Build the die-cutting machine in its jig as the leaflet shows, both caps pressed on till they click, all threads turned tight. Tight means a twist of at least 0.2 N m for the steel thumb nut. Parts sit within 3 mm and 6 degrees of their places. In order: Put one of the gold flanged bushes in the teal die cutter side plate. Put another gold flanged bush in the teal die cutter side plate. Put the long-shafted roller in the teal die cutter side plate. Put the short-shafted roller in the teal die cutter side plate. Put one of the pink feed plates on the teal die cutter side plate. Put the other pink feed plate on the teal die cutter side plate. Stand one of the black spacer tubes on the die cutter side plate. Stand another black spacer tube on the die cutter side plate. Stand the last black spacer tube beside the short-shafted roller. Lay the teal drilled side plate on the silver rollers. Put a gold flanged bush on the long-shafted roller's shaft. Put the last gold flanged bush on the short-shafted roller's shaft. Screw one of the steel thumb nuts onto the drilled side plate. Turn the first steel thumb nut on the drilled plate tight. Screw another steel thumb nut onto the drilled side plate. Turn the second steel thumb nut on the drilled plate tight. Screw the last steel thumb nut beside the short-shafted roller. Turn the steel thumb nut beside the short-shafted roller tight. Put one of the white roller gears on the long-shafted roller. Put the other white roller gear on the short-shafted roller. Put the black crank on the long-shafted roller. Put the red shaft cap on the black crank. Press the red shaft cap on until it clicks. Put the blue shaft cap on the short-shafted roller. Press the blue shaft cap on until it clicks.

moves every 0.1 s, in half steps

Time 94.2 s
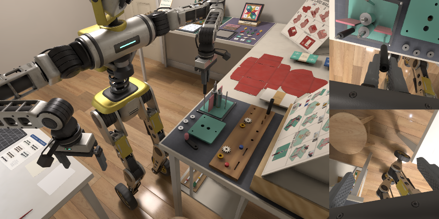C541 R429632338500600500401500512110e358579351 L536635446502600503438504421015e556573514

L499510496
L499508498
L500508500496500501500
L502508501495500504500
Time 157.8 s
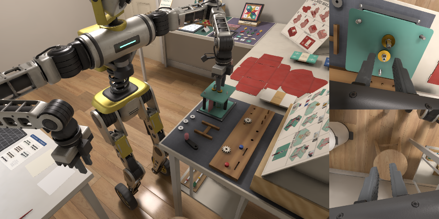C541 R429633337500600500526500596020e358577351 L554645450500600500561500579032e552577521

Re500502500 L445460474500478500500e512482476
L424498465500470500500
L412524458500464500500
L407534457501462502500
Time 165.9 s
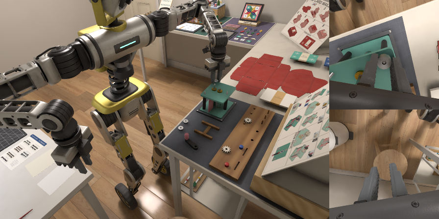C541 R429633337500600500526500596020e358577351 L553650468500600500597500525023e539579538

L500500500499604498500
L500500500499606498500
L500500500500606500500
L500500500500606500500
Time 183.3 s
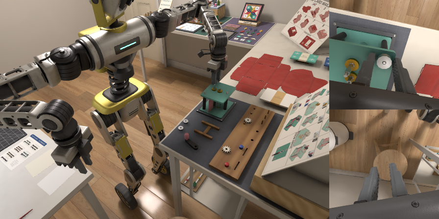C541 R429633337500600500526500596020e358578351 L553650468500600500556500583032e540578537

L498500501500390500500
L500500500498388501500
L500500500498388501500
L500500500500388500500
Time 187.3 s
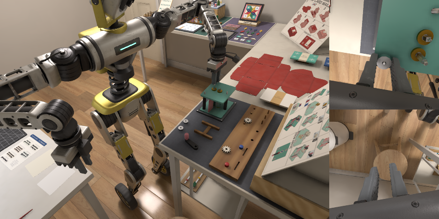C541 R429633337500600500526500596020e358578351 L553651468500600499427499431024e540577537

L500500500500604500500
L500500500502564499500
L500500500502524499500
hold
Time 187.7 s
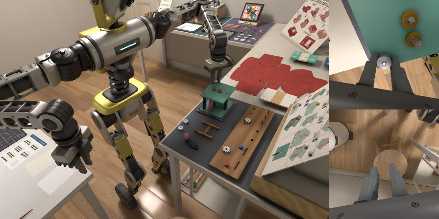C541 R429633337500600500526500596020e358578351 L553651468500600500406500465024e540577537

hold
L500500500500498500510
L500500500500490500507
L500500500500456500500
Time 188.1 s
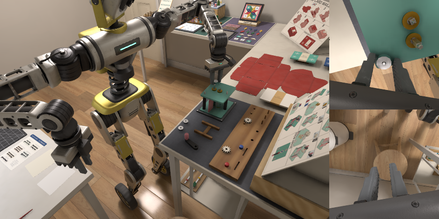C541 R429633337500600500526500596020e358578351 L553651468500600500409500459031e540577537

L500500500500420500500
L500500500500402500500
L501500502500398500500
L500500500500398500500
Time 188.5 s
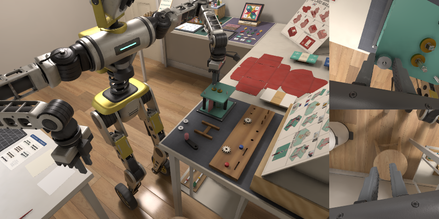C541 R429633337500600500526500596020e358578351 L553651469500600500451500413031e540577537

L500500500500398500500
L500500500500396500500
L500500500500396500500
L500500500500396500500
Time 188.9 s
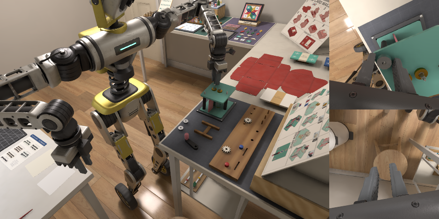C541 R429633337500600500526500596020e358578351 L553651469500600500534500406031e540577537

L500500500498396501500
L500500500498398501500
L500500500500398500500
L500500500500396500500
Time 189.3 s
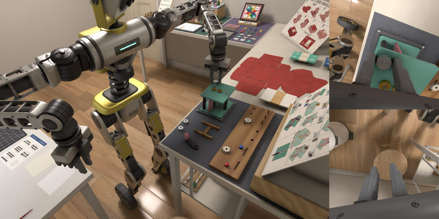C541 R429633337500600500526500596020e358578351 L553651469500600500590500456031e540576537

L500500500500396500500
L500500500500398500500
L499500498500398500500
L500500500500396500500
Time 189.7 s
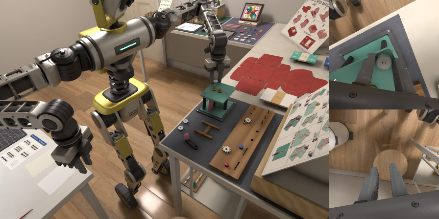C541 R429633337500600500526500596020e358578351 L553651468500600500595500531031e540576537

L500500500498396501500
L500500500498396501500
L500500500500396500500
L500500500501398502500
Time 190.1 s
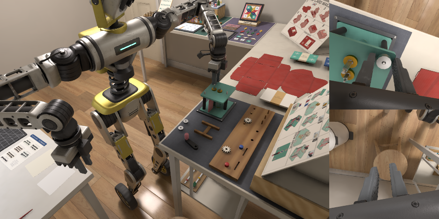C541 R429633337500600500526500596020e358578351 L553651469500600500546500589031e540576537

L500500500501404502500
L500500500500440500500
L500500500500478500500
hold
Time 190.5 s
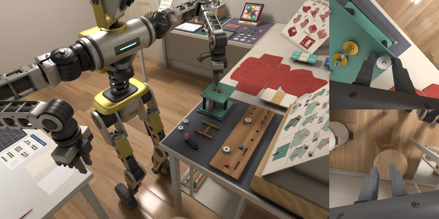C541 R429633337500600500526500596020e358578351 L553651469500600500511500599031e540576537

hold
L500500500500546500469
L500500500499592498500
L500500500499610498500
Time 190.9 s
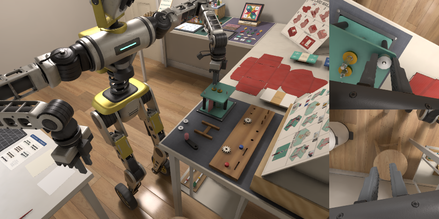C541 R429633337500600500526500596020e358578351 L553651469500600499552500585023e540576537

L500500500500612500500
L500500500502612499500
L500500500500612500500
L500500500500612500500
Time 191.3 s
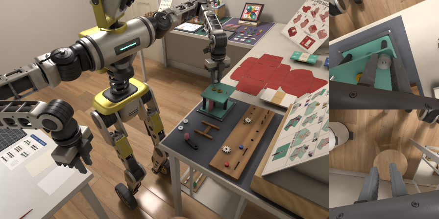C541 R429633337500600500526500596020e358578351 L553651468500600500598500519023e540576537

L500500500500612500500
L500500500500612500500
L500500500499612498500
L500500500499612498500
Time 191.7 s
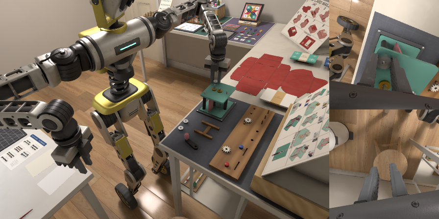C541 R429633337500600500526500596020e358578351 L553651469500600500580500440023e540575537

L500500500500612500500
L500500500500610500500
L500500500500610500500
L500500500500612500500
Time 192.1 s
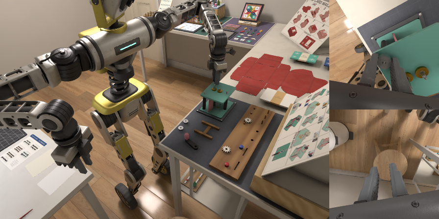C541 R429633337500600500526500596020e358578351 L553651469500600499511499401023e540575537

L500500500500606500500
L500500500500568500500
hold
L500500500500506500500
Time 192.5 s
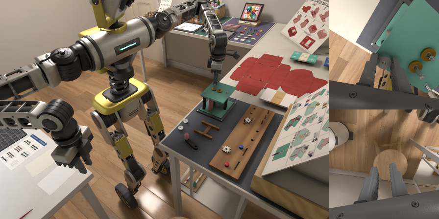C541 R429633337500600500526500596020e358578351 L553651469500600499472499404024e540575537

hold
hold
L500500500499526498500
L500500500499548498500
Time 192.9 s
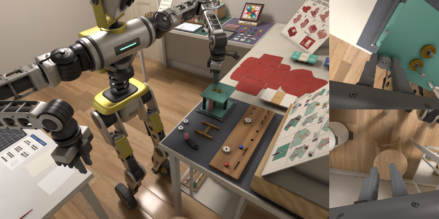C541 R429633337500600500526500596020e358578351 L553651469500600499460499408025e540575537

L500500500500536500500
hold
hold
L500500500500526500500
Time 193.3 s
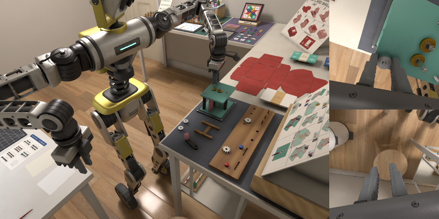C541 R429633337500600500526500596020e358578351 L553651469500600499449499414024e540575537

L500500500500548500500
L500500500500536500500
hold
hold
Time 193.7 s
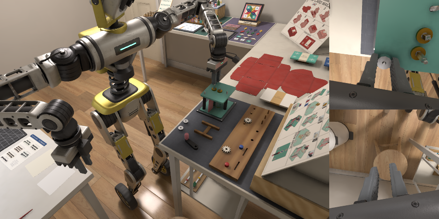C541 R429633337500600500526500596020e358578351 L553651469500600499432499427023e540575537

L500500500500524500500
L500500500500546500500
L500500500500536500500
hold
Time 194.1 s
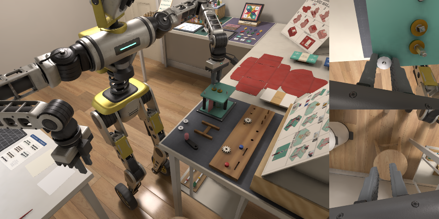C541 R429633337500600500526500596020e358578351 L553651468500600499418499443024e540575537

hold
L500500500500502500510
hold
hold
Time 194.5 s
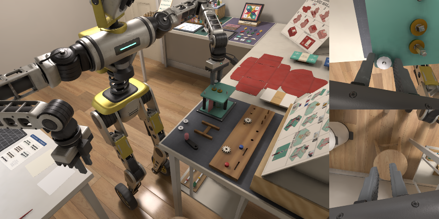C541 R429633337500600500526500596020e358578351 L553651468500600499417499444034e540575537

hold
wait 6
L500496500
L500476500e495500505
L497454497500496500500e492498508
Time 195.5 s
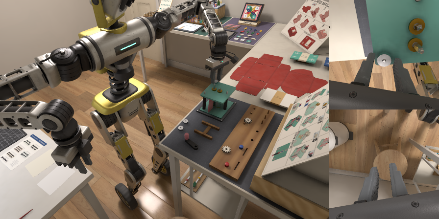C541 R429633337500600500526500596020e358578351 L553647468500600499417499444034e540575537

L483452482500472500500
L466464468500444500500
L457482456502428499500
L451492451500422500500
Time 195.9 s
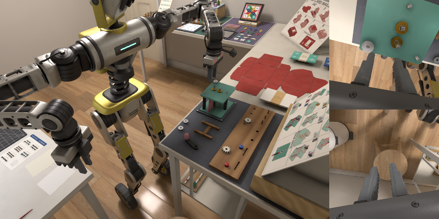C541 R429633337500600500526500596020e358578351 L545641461500600500447500415034e543579534

L451496451500420500500
L451498451501418502500
L453498449500418500500e538544436
L451496451500418500500e533546433
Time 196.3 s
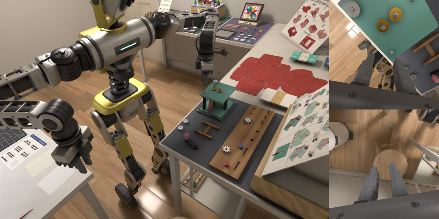C541 R429633337500600500526500596020e358578351 L535640450501600500504500400034e551589522

L451496451500420500500e530548428
L449498452500420500500
L451498451500418500500
L451502451499418502500e515530417
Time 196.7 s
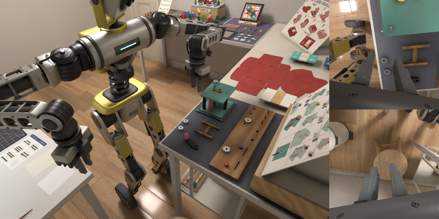C541 R429633337500600500526500596020e358578351 L524639440500600500560500420034e556599504

L453512451498418501500e513514420
L451526451500420500500e511508420
L455552456500426500500
L463578462500436500500
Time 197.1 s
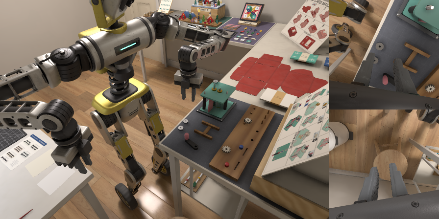C541 R429633337500600500526500596020e358578351 L514648430500600500593500464034e558604487

L472594474499456502500
L484596486498474501500
L494578493500488500500
L499554498
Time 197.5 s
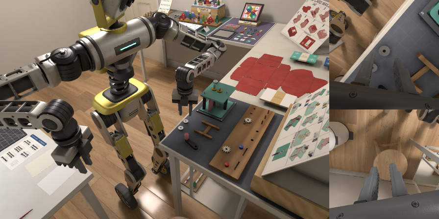C541 R429633337500600500526500596020e358578351 L511665427500600501598500481034e553614485

L500528500498500501500
hold
hold
hold
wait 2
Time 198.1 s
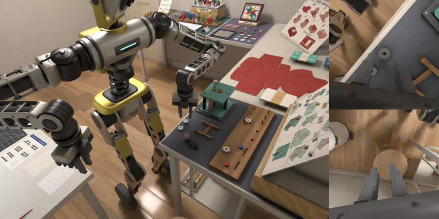C541 R429633337500600500526500596020e358578351 L511668427500600500598500481034e552616486

L500518500500500500508
L500536500
L500542500
L500536500
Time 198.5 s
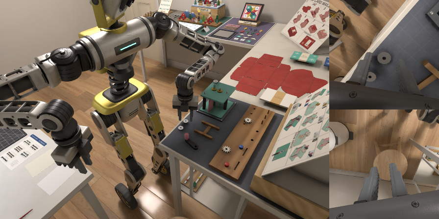C541 R429633337500600500526500596020e358578351 L511674427500600500598500481042e551618487

L500522500
hold
hold
L500500500
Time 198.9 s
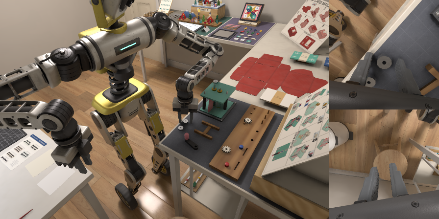C541 R429633337500600500526500596020e358578351 L511677427500600500598500481042e551618488

L500500500500498500460
hold
hold
hold
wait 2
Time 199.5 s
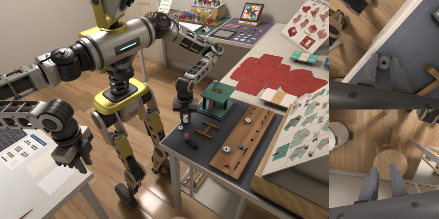C541 R429633337500600500526500596020e358578351 L511677427500600500598500482023e551619488

L500474500
L500446500
L502420501500496500500
L505406505502488499500
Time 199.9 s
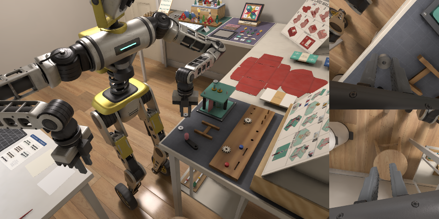C541 R429633337500600500526500596020e358578351 L512664427500600500599500484023e553615487

L513418511502464499500
L522440519500438500500
L527464524500424500500
L527480524502422499500
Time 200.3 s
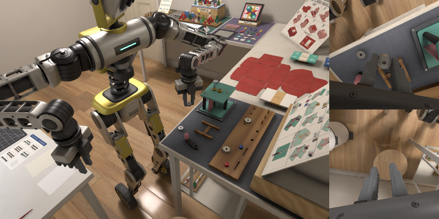C541 R429633338500600500526500596020e358578351 L516652431500600500595500530023e555611490

L527486522502422499500
L527486522500420500500e502482539
L527486524500420500500
L529486523500420500500
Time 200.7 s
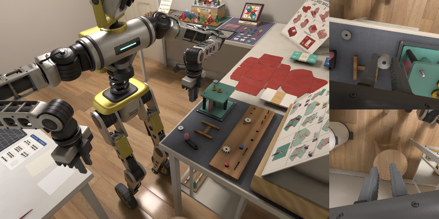C541 R429633337500600500526500596020e358578351 L522649436500600500562500578023e555607498

L529486523500420500500
L529486521500420500500
L527486522500420500500
L527486524500420500500
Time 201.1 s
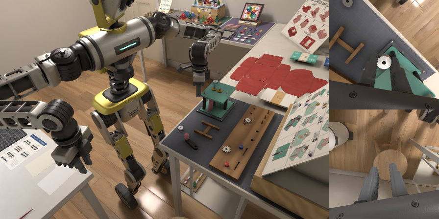C541 R429633337500600500526500596020e358578351 L528646441500600500507500600023e554604506

L529486523500420500500
L527486524501422502500
L527486522500422500500
L526490520502426499500
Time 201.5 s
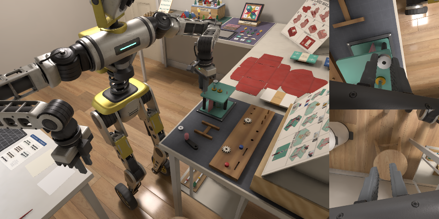C541 R429633337500600500526500596020e358578351 L534643446500600500450500587023e553599514

L519504516502448499500
L510518508500474500500
L503516503500490500500
hold
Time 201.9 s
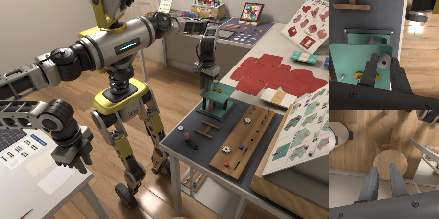C541 R429633337500600500526500596020e358578351 L536646447500600500435500576023e551598518

hold
L500504500
L500508500498500501500
L500510500
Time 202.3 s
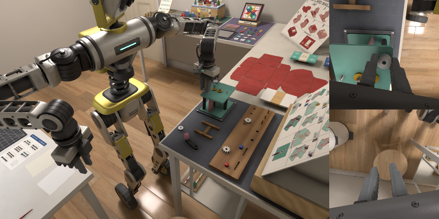C541 R429633337500600500526500596020e358578351 L536647447500600499435500576023e551598518

L500508500
L498506501
hold
hold
L501502502
